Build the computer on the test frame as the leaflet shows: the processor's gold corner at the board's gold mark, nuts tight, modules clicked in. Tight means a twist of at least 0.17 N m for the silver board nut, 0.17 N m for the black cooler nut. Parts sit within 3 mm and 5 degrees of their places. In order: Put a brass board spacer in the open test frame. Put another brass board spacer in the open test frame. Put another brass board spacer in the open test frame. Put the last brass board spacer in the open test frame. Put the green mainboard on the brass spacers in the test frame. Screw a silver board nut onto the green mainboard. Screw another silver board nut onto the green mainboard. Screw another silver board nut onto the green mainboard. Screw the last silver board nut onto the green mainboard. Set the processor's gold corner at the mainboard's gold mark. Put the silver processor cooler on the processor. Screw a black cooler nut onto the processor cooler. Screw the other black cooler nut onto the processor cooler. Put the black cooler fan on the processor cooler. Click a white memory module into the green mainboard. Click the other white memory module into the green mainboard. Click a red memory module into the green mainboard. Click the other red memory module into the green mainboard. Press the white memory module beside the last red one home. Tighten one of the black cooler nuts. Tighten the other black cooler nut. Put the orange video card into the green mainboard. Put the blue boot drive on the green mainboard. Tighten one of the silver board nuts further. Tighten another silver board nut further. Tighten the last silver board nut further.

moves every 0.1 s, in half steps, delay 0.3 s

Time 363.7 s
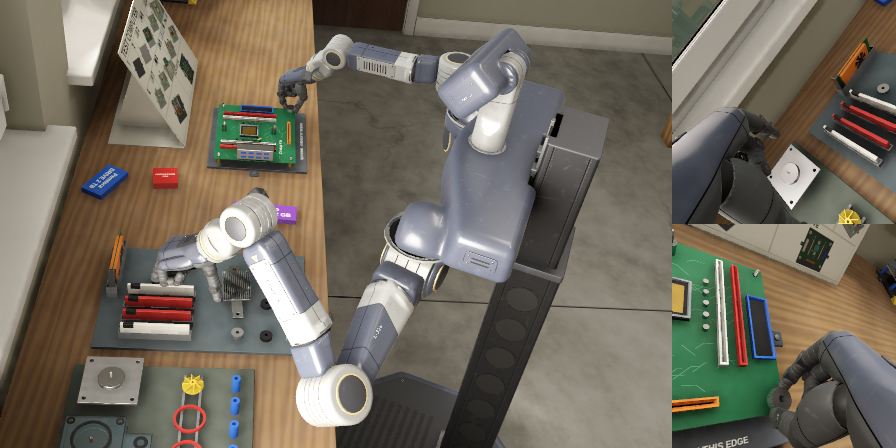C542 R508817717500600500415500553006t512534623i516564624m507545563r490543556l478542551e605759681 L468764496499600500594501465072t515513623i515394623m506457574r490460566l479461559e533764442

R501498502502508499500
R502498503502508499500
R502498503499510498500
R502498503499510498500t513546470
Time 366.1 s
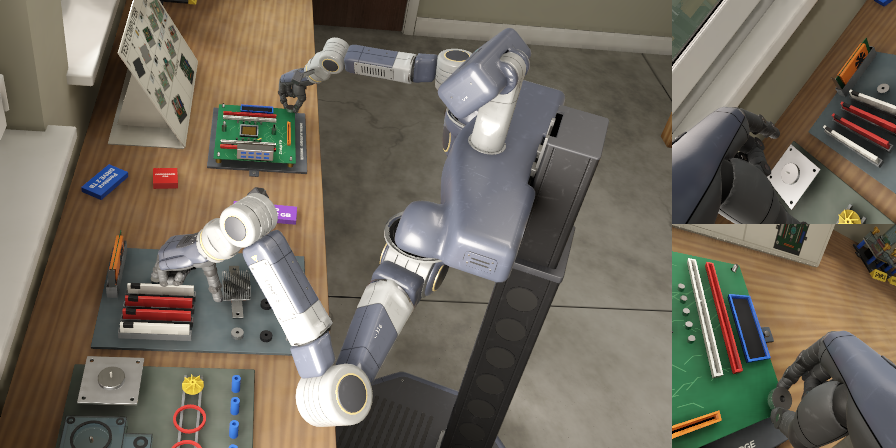C542 R508817717500600500425500567005t511534623i516564624m507545563r490543556l478542551e604757682 L468764496499600500594501465072t515513623i515394623m506457574r490460566l479461559e533764442

Rt508519493i503481493
Rt500499500i500501500
Rt500499500i500502500
Rt500498499i499504500
Rt501497499i499504500
Rt503487500i499510500m500499504r500498504l500499503
Rt503488502i499511501m500498507
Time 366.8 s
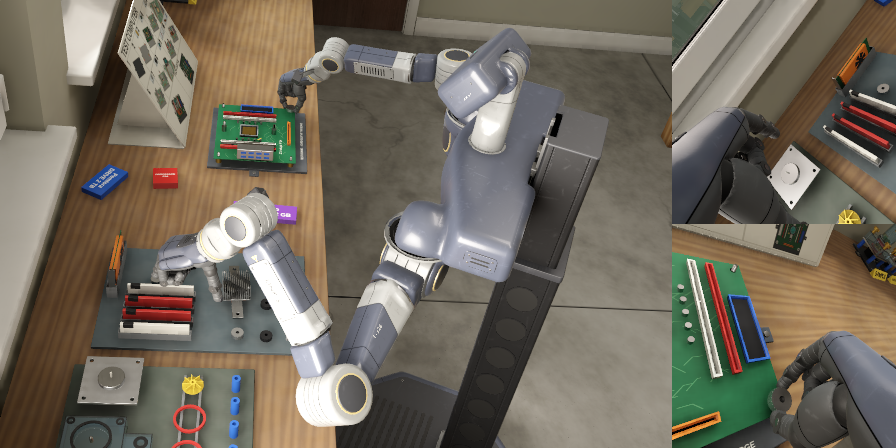C542 R508817717500600500426500567010t510531623i516567624m507545563r490543556l478542551e604757682 L468764496499600500594501465072t515513623i515394623m506457574r490460566l479461559e533764442

Rt503492502i500507501m500499508r500498507l501498506
Rt502498501i500500501m500499507r500500504l501499503
Ri500496500m499500505r500500504
Rr500500502l500500502
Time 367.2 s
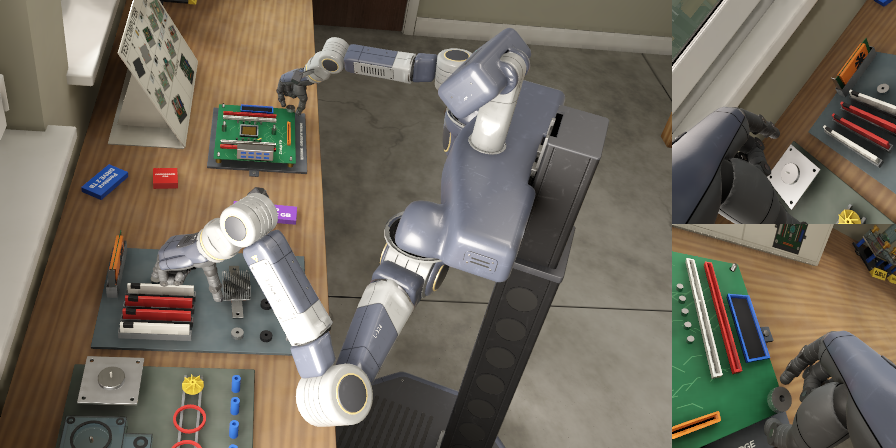C542 R508817717500600500426500567026t513519624i515577625m507543569r490541560l478540554e604757682 L468764496499600500594501465072t515513623i515394623m506457574r490460566l479461559e533764442

Rt501500500r500500502
Rm500500501r500500502
Rl500500502
Rr500499501
Rr500499501
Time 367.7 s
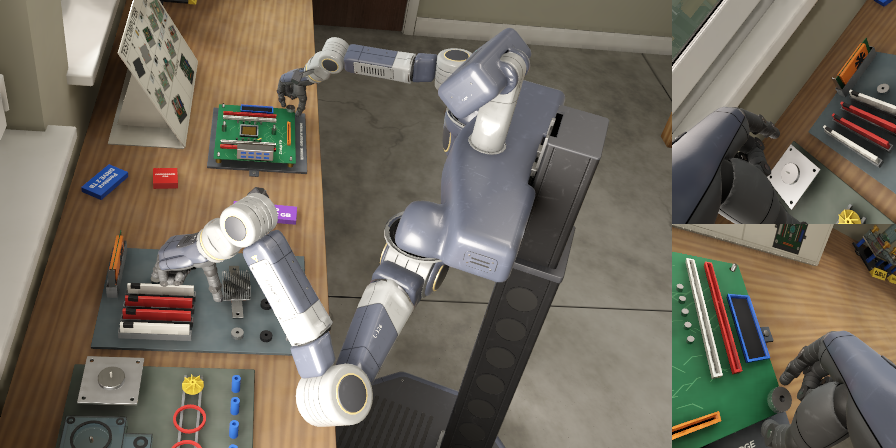C542 R508817717500600500426500567024t515520624i515574625m506543574r490541565l478540558e604757682 L468764496499600500594501465072t515513623i515394623m506457574r490460566l479461559e533764442

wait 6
R502500499500494500500
R502500499500486500500
R503498501501484502500
R502498499501486502500
R502498499500486500500
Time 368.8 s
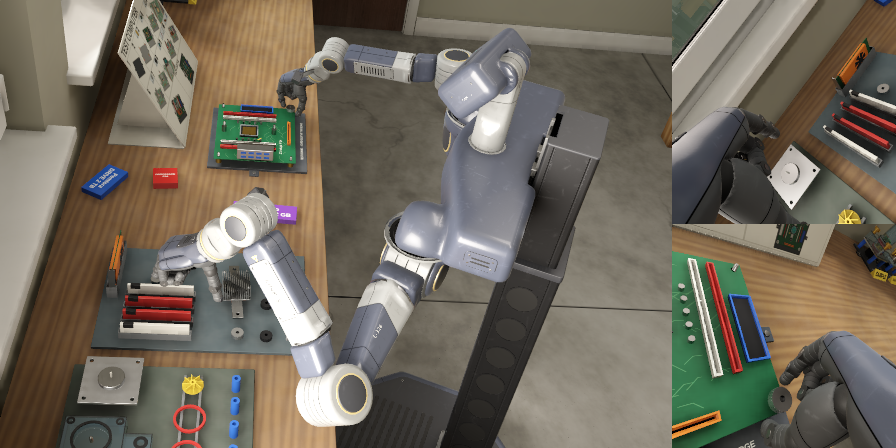C542 R508817717500600500424500565024t515520624i515574625m506543574r490540566l478540559e605758682 L468764496499600500594501465072t515513623i515394623m506457574r490460566l479461559e533764442

R501498497500484500500
R502500499500484500500
R502500499500486500500
R502498499500486500500
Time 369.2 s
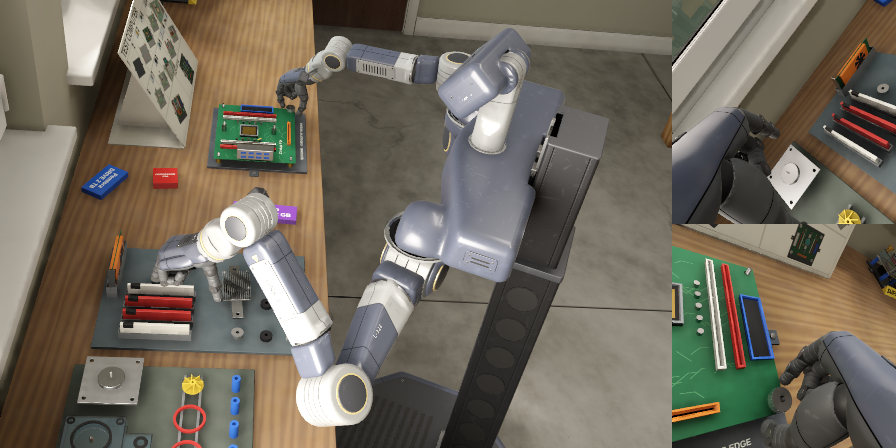C542 R508817717500600500417500555024t515520624i515574625m506543574r490540566l478540559e606760681 L468764496499600500594501465072t515513623i515394623m506457574r490460566l479461559e533764442

R501498497500486500500
R501498497500484500500
R499498496498486501500e497502499
R499498496498492501500i501498500
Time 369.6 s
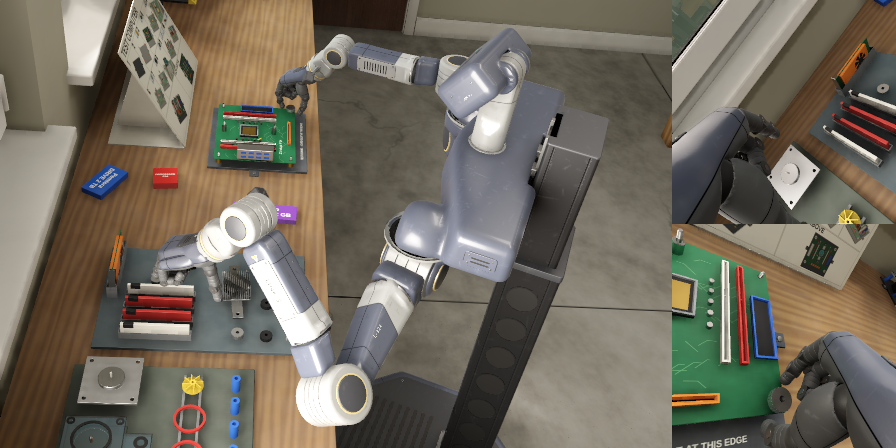C542 R508817718500600500411500545024t515520624i515574625m506543574r490540566l478540559e606761681 L468764496499600500594501465072t515513623i515394623m506457574r490460566l479461559e533764442

R498498494500496500500
hold
hold
Ri502497500
